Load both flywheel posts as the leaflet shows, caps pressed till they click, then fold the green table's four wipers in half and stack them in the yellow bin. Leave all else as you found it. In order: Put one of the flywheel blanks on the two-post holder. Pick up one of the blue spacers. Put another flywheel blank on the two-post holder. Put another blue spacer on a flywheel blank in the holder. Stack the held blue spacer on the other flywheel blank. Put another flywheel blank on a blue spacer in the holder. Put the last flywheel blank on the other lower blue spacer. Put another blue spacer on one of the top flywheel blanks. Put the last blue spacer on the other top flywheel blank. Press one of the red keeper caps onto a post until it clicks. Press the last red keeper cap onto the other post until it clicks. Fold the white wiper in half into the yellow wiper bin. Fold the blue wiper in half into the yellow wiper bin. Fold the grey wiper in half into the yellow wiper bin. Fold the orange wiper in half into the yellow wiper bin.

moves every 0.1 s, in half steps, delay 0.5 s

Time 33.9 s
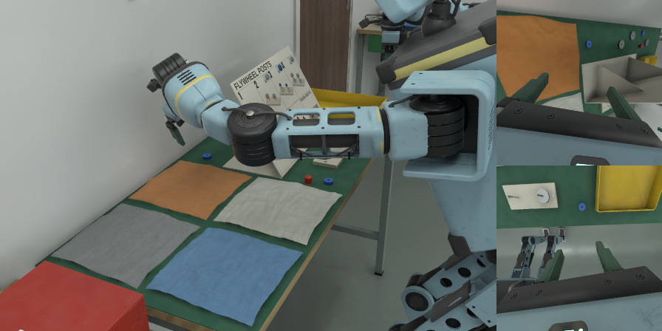C527 R603618644499600499528501596061e674590664 L462630577515585550565453560110e499597489

R498510501e497512502 L500498500e498506501
R500516500e495524503 L500498500e496512501
R500522500e495530503 Le493514500
R500526500e495534503 Le493514500
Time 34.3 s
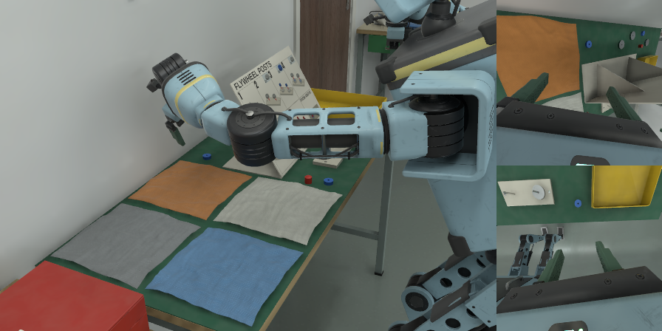C527 R606616645500600500528500596061e675593663 L462630577515585550565453560110e499597489

R500532500e494540502 L500496500e494516502
R500536500e494544502 Le494518502
R500538500e492546503 Le494520502
R500538500e492548503 Le495522503
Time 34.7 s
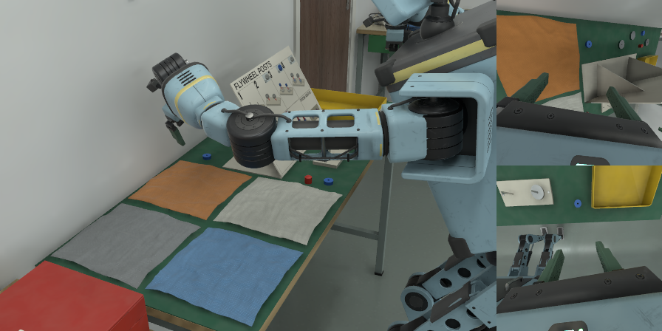C527 R606619645500600500528500596061e675595664 L462630577515585550565453560110e499599489

R500538500e492548503 Le495518503
R500540500e492548503 Le496518505
R500538500e494546502 L500502500e496520505
R500534500e497540502 Le496518505
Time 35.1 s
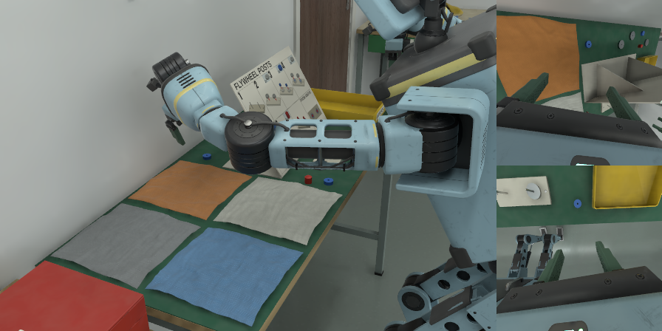C527 R606625645500600500528500596061e674604664 L462629577515585550565453560110e497602489

R500532500e498532501 Le496516505
R500526500e500524500 L500502500
R500520500e500520500 Le498510504
R500516500
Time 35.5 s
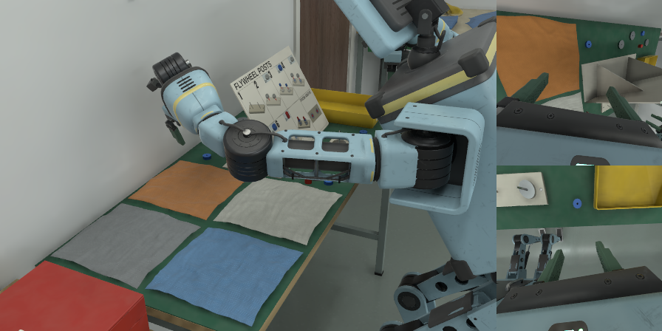C527 R606635645500600500528500596061e672615665 L462630577515585550565453560110e496607490

R502510499
hold
R500502500
hold
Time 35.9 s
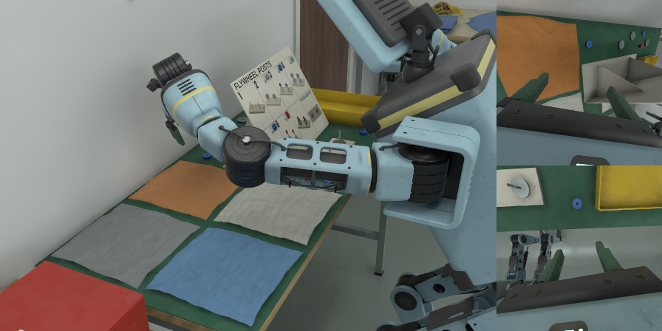C527 R606641645500600500528500596061e672623665 L462630577515585550565453560110e495610491

hold
hold
L502502499
L504502499 B501500500
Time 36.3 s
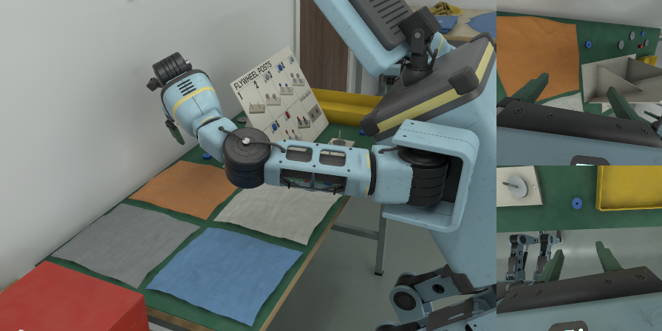C527 R606643645500600500528500596061e672625665 L462629577515585550565453560110e495611491

L506500498 B503501500
L506500498 B504501500
L507502496 B506501500
L513500494 B507501500
L516500494 B508502500
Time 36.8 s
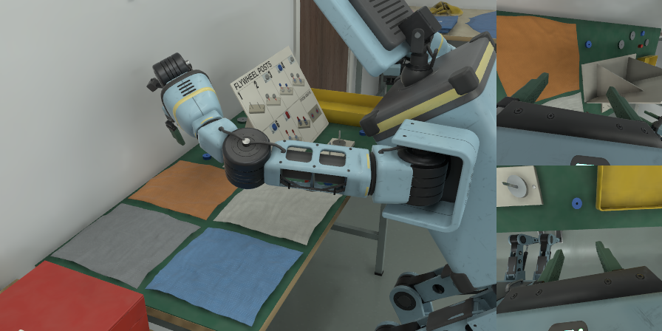C527 R606644645500600500528500596061e672625665 L462630577515585550565453560110e495611491

L518500495 B510502500
L522500493 B511502499
L522502493 B512502499
L524502493 B513502500
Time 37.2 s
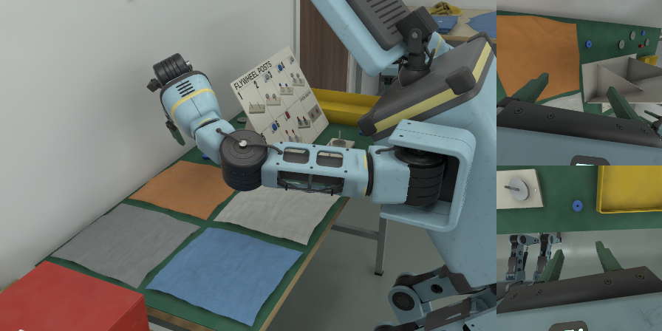C527 R604644645500600500528500596061e670625665 L462630577515585550565453560110e493612490

L525500491 B514502500
L528500491 B514503500
L529500490 B515503500
L530500487 B516503500
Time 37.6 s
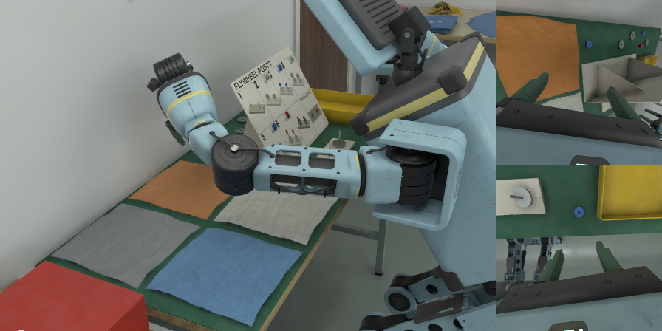C527 R600644647500600500528500596061e666625666 L462630577515585550565453560110e488613488

L529500490 B516503499
L529502490 B516503499
L531500489 B516503500
L529500490 B516503500
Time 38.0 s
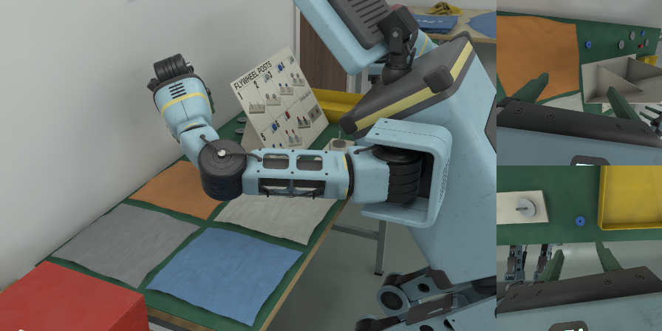C527 R595644648500600500528500596061e661625668 L462630577515585550565453560110e482615485

L528500491502500499500 B515503500
L528500491 B515502500
L529498490 B514502500
L526500492 B514503499
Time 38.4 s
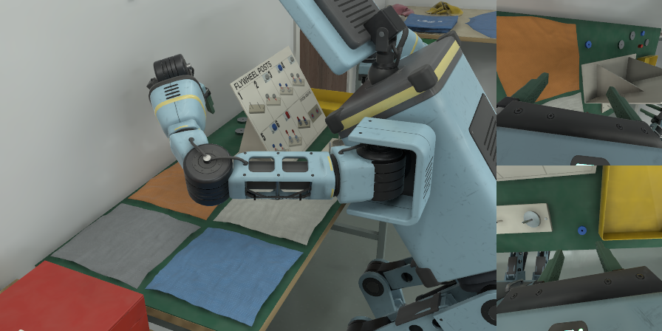C527 R588644651500600500529500596061e654625670 L462630577515585550565453560110e475616483

L523500492 B513503499
L523500492 B512502500
L522500493 B511502500
L518500495 B509502500
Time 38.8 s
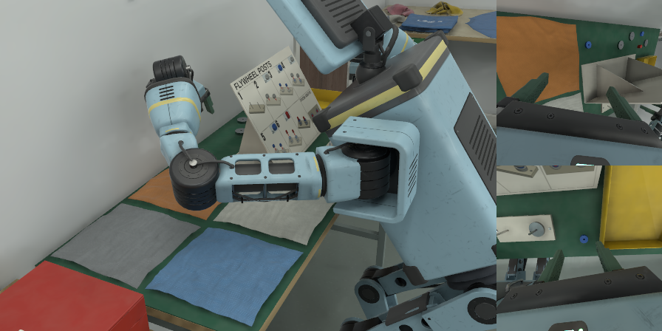C527 R581644653500600500529500596061e647625673 L461630577515585551565452559110e469617481

L516500494 B508501500
L514500496 B507501500
L511500498 B506501500
L508500497 B504501500
